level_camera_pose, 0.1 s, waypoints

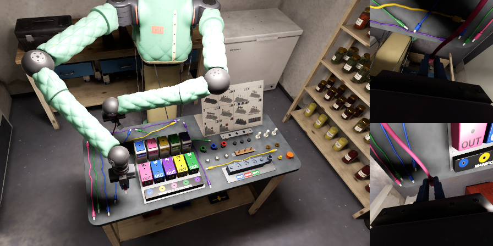R -197 1081 516, 4 99 -15, 96 0 28, 13. L -304 1039 881, -13 92 38, -95 0 -31, 13. Base. Camera 1210, 6 76 65, 100 -8 0
R451770379504599485596500528013 L424760470487592538405500469013 B500500500

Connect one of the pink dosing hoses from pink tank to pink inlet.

R451768380501600495597500525000 L427756469491595529404500470000 B500501500
